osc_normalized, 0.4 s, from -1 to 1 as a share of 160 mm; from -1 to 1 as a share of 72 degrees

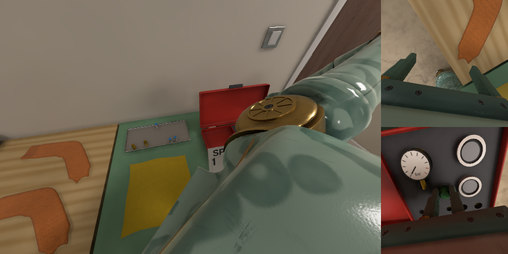R 51 -599 837, 0 0 -100, -64 -77 0, 20. L 455 260 949, 26 0 -97, 0 -100 0, 110. Base. Head -57 48. Camera 114 -66 1359, 36 -56 -74, -84 -54 0

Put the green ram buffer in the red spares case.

[0.002, -0.003, 0.006, 0.000, 0.000, 0.000, 0.36, 0.000, 0.000, 0.000, 0.000, 0.000, 0.000, -1.00, 0.000, 0.000, 0.000, 0.000, 0.000]
